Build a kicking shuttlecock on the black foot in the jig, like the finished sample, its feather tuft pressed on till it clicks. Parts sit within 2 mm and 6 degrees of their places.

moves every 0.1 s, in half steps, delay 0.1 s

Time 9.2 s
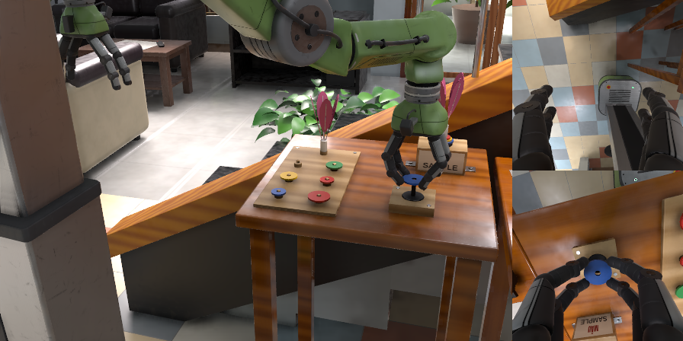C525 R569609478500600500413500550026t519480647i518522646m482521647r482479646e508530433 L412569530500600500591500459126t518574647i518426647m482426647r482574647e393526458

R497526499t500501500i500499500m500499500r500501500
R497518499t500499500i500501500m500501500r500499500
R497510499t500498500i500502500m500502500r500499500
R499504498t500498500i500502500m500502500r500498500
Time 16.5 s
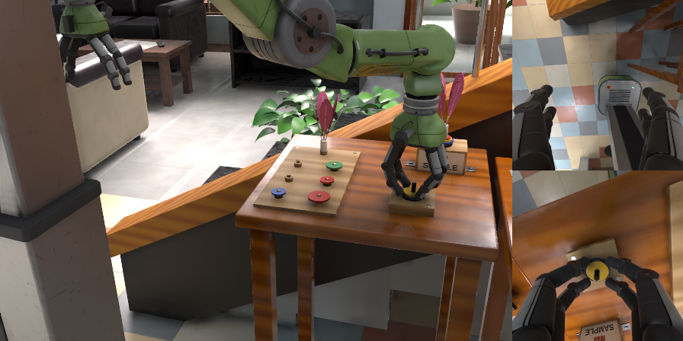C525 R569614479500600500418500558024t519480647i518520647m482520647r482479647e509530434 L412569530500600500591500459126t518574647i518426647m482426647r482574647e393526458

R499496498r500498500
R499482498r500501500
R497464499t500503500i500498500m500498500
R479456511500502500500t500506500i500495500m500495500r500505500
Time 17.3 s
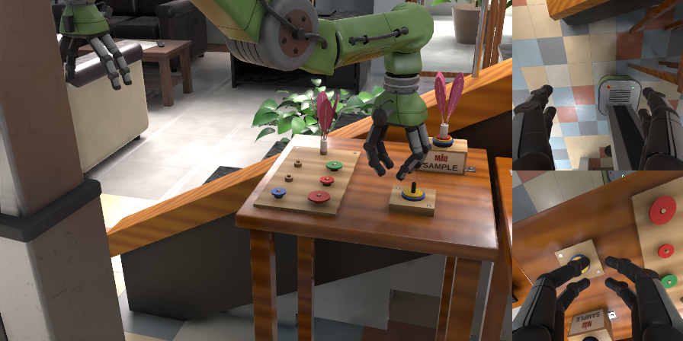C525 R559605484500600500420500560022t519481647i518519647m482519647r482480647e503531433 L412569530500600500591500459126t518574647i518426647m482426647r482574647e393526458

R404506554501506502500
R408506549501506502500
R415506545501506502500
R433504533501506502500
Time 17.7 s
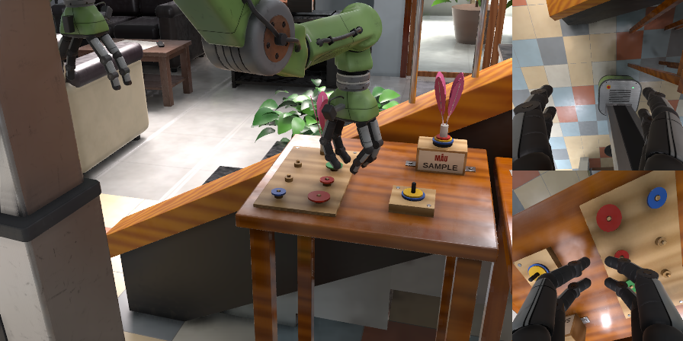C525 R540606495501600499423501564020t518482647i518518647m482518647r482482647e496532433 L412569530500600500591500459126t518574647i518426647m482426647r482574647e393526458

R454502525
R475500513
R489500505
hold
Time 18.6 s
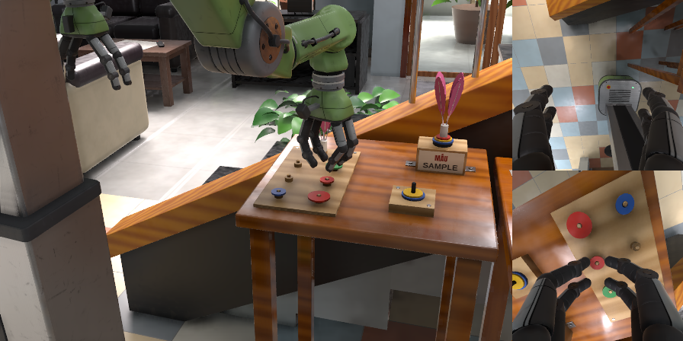C525 R531608500500600500424500566020t518482647i518518647m482518647r482482647e493533434 L412569530500600500591500459126t518574647i518426647m482426647r482574647e393526458

R502540499t500504500i500497500m500497500r500503500
R502524499t500506500i500494500m500495500r500505500
R499510498t500506500m500495500r500505500
Rt500506500i500494500m500495500r500505500
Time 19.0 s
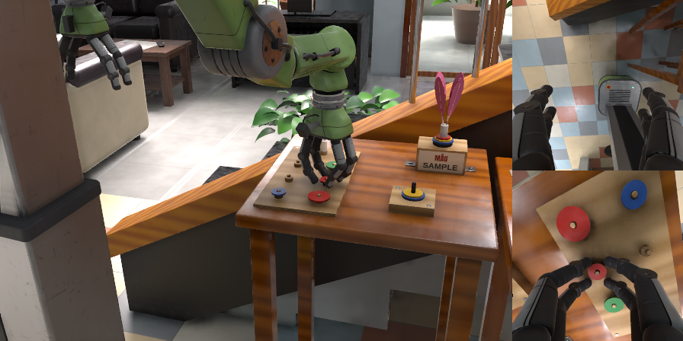C525 R531617500500600500425500566015t518485647i518516647m482516647r482484647e494535435 L412569530500600500591500459126t518574647i518426647m482426647r482574647e393526458

Rt500506500i500494500m500495500r500505500
Rt500506500i500494500m500495500r500505500
Rt500506500i500494500m500494500r500506500
Rt500505499i500499499m500494499r500500499
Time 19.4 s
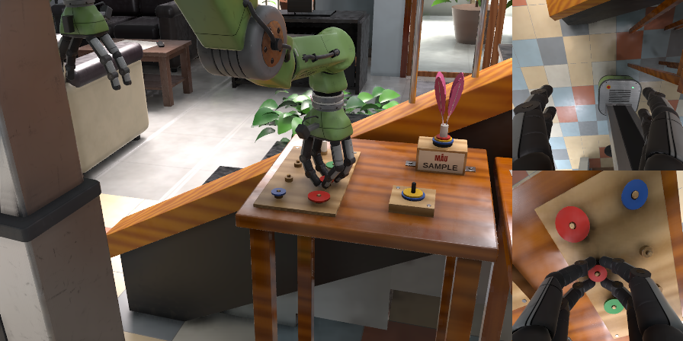C525 R531617500500600500425500566003t518491648i518510647m482511647r482489647e494535435 L412569530500600500591500459126t518574647i518426647m482426647r482574647e393526458

Ri500496499m500497499r500503499
R499496498t500503498i500497498
R499480498
R503460498r500503499
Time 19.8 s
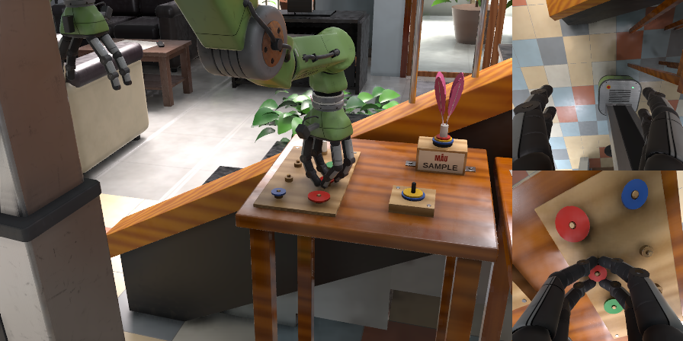C525 R531617500500600500425500566000t519493648i518509647m482509647r482489647e494535435 L412569530500600500591500459126t518574647i518426647m482426647r482574647e393526458

R520448487
R542450473
R568466459498500501500
R586484449
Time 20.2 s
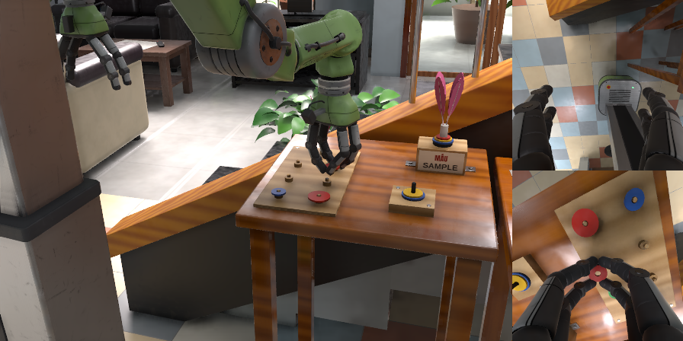C525 R535608497500600501425500566000t519494647i518509647m482510647r482490647e494534433 L412569530500600500591500459126t518574647i518426647m482426647r482574647e393526458

R596496446
R598498445
R593498448
R582498450
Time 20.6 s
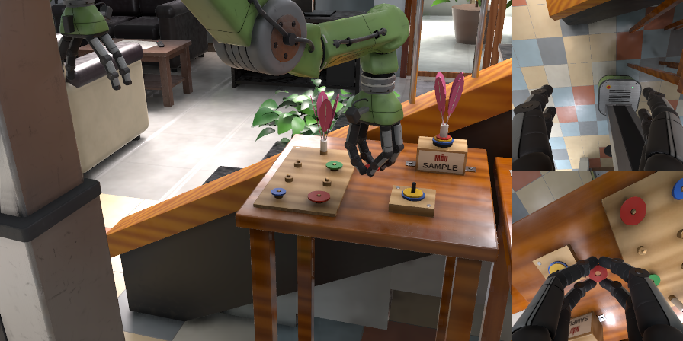C525 R554606487499600500425499566000t519493647i518509647m482510647r482490647e501532433 L412569530500600500591500459126t518574647i518426647m482426647r482574647e393526458

R562496460
R542496473
R520498487
R506498494
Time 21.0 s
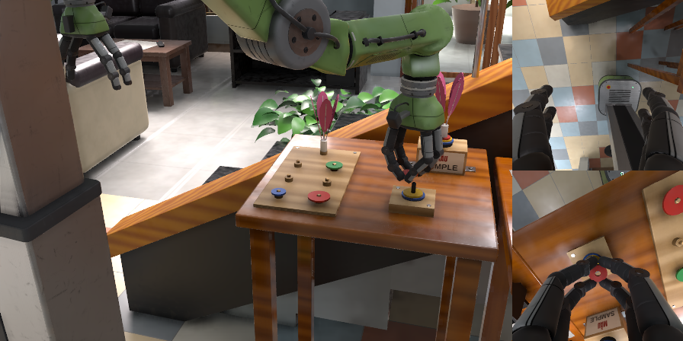C525 R568606479499600500425499566000t519493647i518509647m482510647r482490647e507530433 L412569530500600500591500459126t518574647i518426647m482426647r482574647e393526458

hold
hold
hold
hold
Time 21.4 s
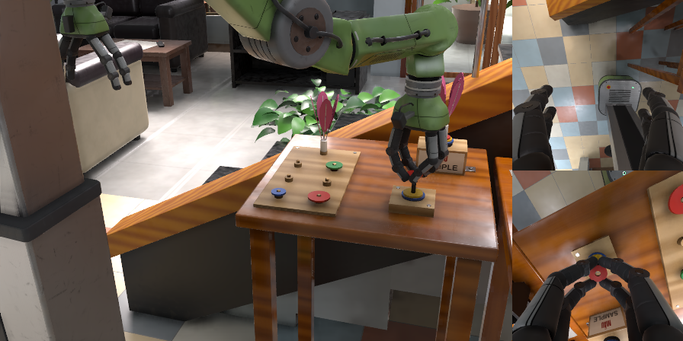C525 R569606478500600500425500566000t519493647i518509647m482510647r482490647e508530433 L412569530500600500591500459126t518574647i518426647m482426647r482574647e393526458

R499514498
R499528498
R499532498t500499499i500500499m500500499r500499499
R497526499t500492500i500506500m500506500r500494500
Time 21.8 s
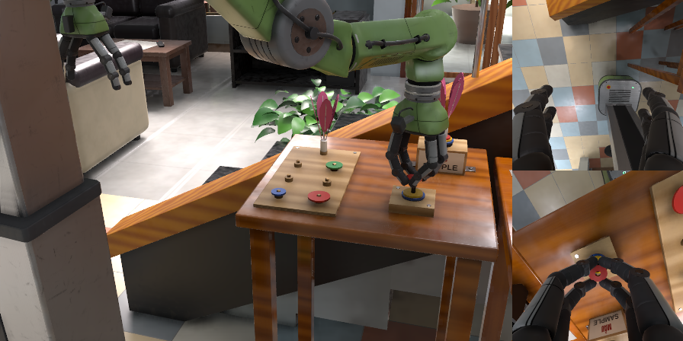C525 R569609478500600500425500566000t519493647i518509647m482510647r482490647e508531434 L412569530500600500591500459126t518574647i518426647m482426647r482574647e393526458

R500516500t500488500i500510500m500509500r500490500
Rt500488500i500511500m500510500r500491500
R499500498i500507500m500506500
Rt500497500
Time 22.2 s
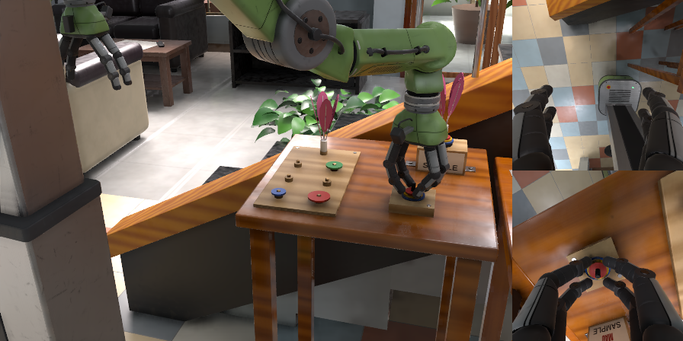C525 R569613478500600500425500566018t519483647i518517647m482517647r482483647e509531434 L412569530500600500591500459126t518574647i518426647m482426647r482574647e393526458

hold
hold
R497478499
R495460503502500496500t500498500i500502500m500502500r500498500
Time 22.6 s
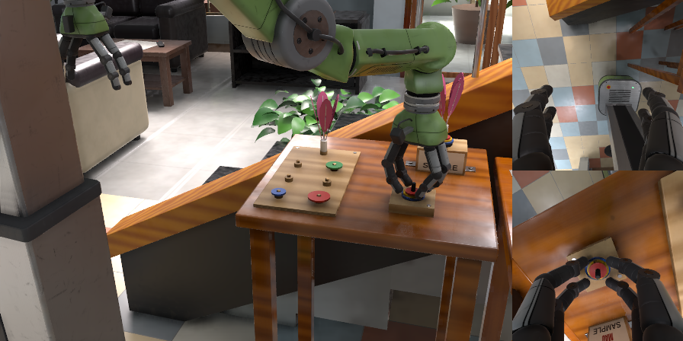C525 R569613478500600500425500566025t519479647i518520647m482520647r482480647e509531434 L412569530500600500591500459126t518574647i518426647m482426647r482574647e393526458

R472456523510502489500t500493500i500508500m500508500r500492500
R445468544518504484500t500492500i500509500m500509500r500491500
R426484562524504478500i500507500r500493500
R419496571528504473500
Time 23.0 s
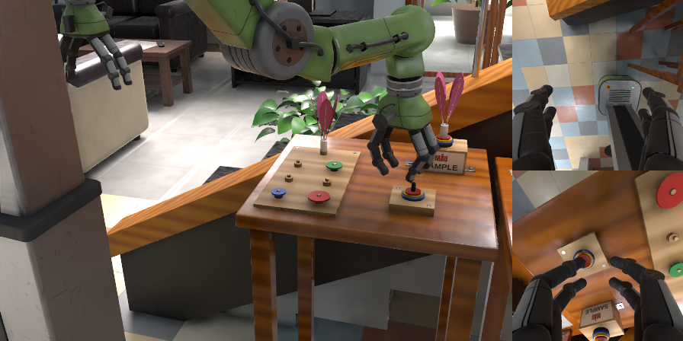C525 R564606483506600506426501567036t519474647i518526647m482525647r482474647e501533430 L412569530500600500591500459126t518574647i518426647m482426647r482574647e393526458

R414504574529504472500
R415506576532504472500
R415506576532502472500
R415508575532504472500
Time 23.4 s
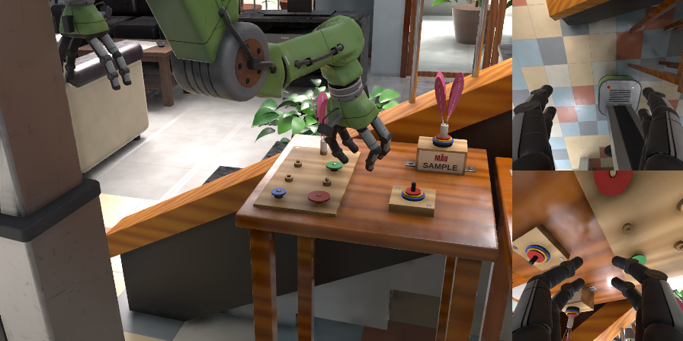C525 R546605501528592527428502569042t519471647i518529647m482529647r482471647e487537421 L412569530500600500591500459126t518574647i518426647m482426647r482574647e393526458

R419508578531504471500
R423506580531504471500
R433504585530502473500
R450506584528500477500
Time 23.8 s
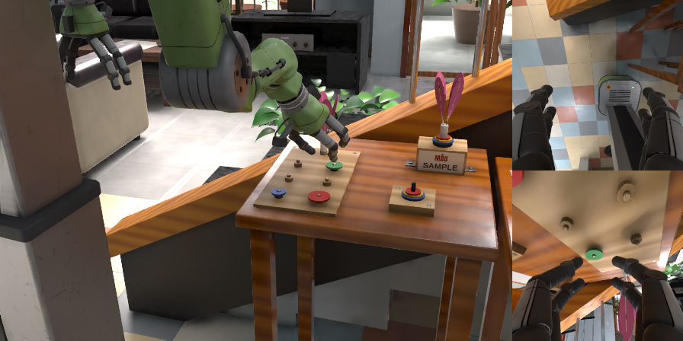C525 R531606517547577543431502572042t519471647i518529647m482529647r482471647e483540417 L412569530500600500591500459126t518574647i518426647m482426647r482574647e393526458

R469504570521500484500
R482502547512500490500
R493498523506500494500
R497498507503500498500
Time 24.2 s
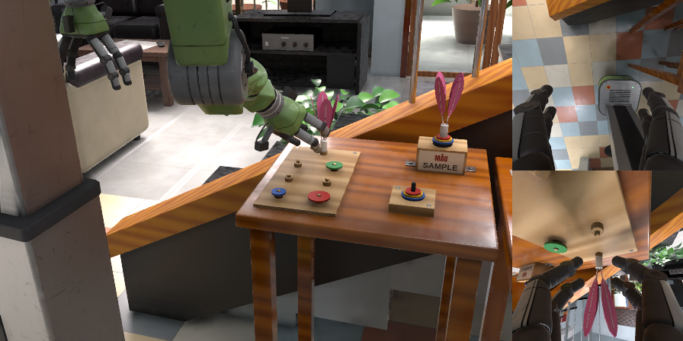C525 R525607530555566551431500573042t519471647i518529647m482529647r482471647e483541425 L412569530500600500591500459126t518574647i518426647m482426647r482574647e393526458

R500498500
hold
hold
hold
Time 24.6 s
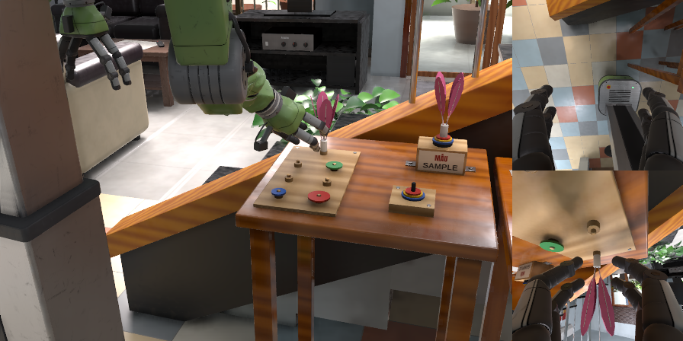C525 R525607531555565552431500573042t519471647i518529647m482529647r482471647e483541426 L412569530500600500591500459126t518574647i518426647m482426647r482574647e393526458

R513500509
R527500520
R539500532
R543500537
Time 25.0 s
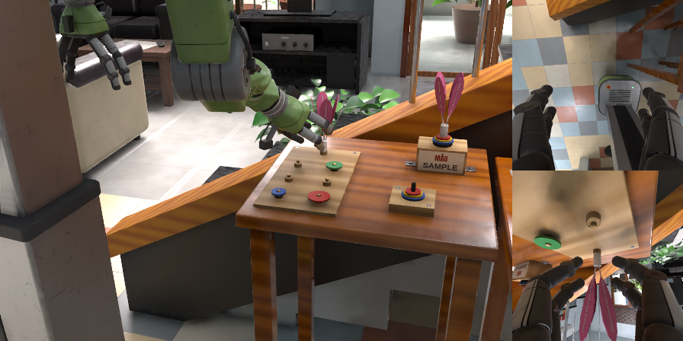C525 R528607534555565552431500573042t519471647i518529647m482529647r482471647e484540428 L412569530500600500591500459126t518574647i518426647m482426647r482574647e393526458

R538498533
R528498525t500504500i500497500m500496500r500503500
R515498512t500506500i500494500m500494500r500505500
Rt500506500m500494500r500505500
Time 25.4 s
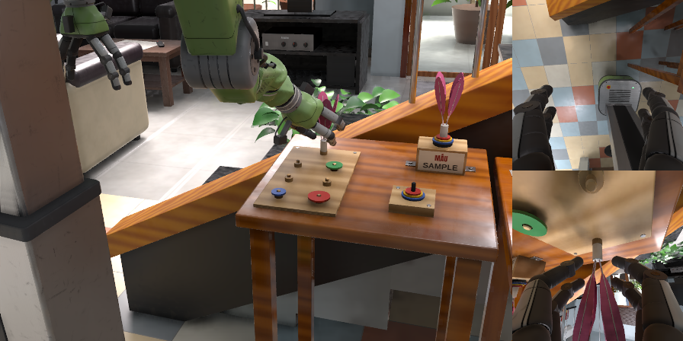C525 R535607540555565552431500573041t519472647i518529647m482529647r482471647e486539436 L412569530500600500591500459126t518574647i518426647m482426647r482574647e393526458

R501498497t500506500i500494500m500494500r500505500
Rt500506500i500494500m500494500r500505500
Rt500506500i500494500m500494500r500505500
Rt500506500i500494500m500493500r500505500
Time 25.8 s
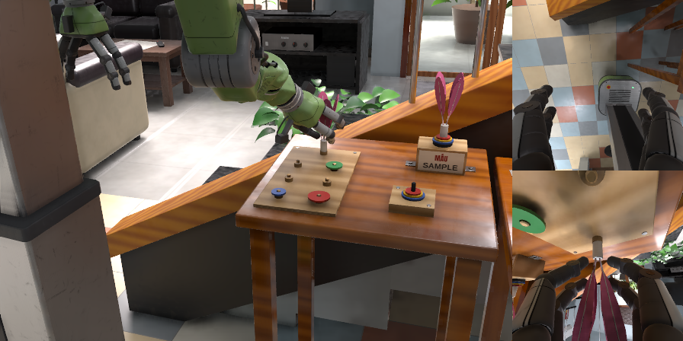C525 R536607541555565552431500573024t519481647i518521647m482520647r482478647e487538437 L412569530500600500591500459126t518574647i518426647m482426647r482574647e393526458

Rt500506500i500494500m500493500r500505500
Rt500506500i500494500m500493500r500505500
Rt500506500i500494500m500493500r500505500
Rt500506500i500494500m500493500r500505500
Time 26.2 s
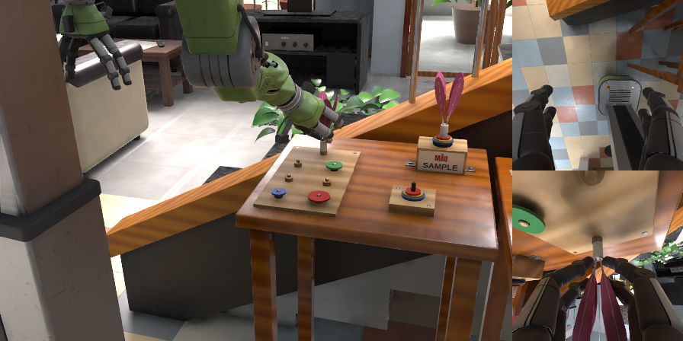C525 R536607541555565552431500573011t519488647i518515647m482513647r482484647e487538437 L412569530500600500591500459126t518574647i518426647m482426647r482574647e393526458

R499496498t500501499i500499499m500493499r500505500
R499480498m500494499r500505500
R501462497m500498499r500505500
R507448486498504501500r500505500
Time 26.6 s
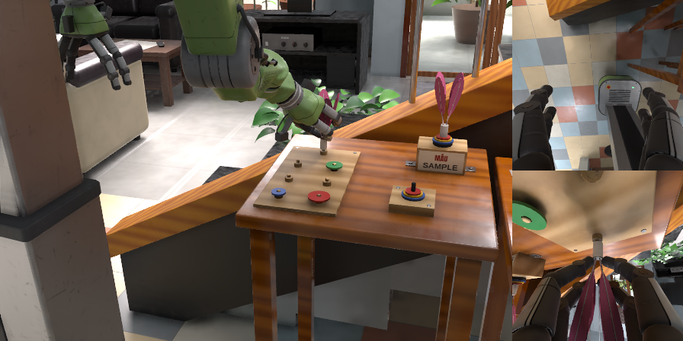C525 R536604541555565552431500573010t519488647i518514647m482506647r482489647e487538437 L412569530500600500591500459126t518574647i518426647m482426647r482574647e393526458

R517444470498508501500r500505500
R531462445500514500500t500507497i500491496m500491496r500509496
R544486420500520500500t500521489i500471484m500471482r500528483
R551500408498522501500t500532479i500456468m500457465r500541466
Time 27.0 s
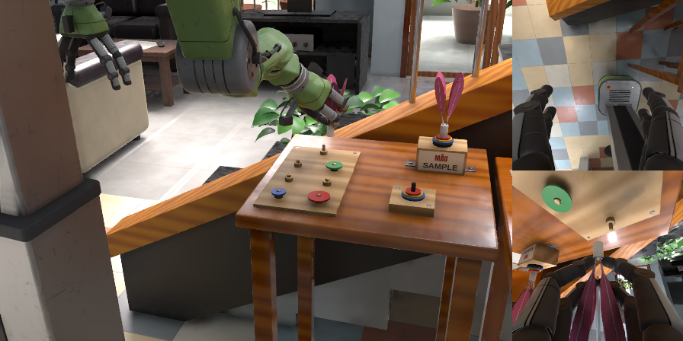C525 R540596533558566548436500577008t519489646i518513646m482506646r482493646e486539431 L412569530500600500591500459126t518574647i518426647m482426647r482574647e393526458

R552502407498524501500t499535476i500453463m500454459r500544461
R551504408500524500500i500454464m500455460
R551504408500524500500t499533477m500456461
R551502408498524501500t500533477i500455465r500543463
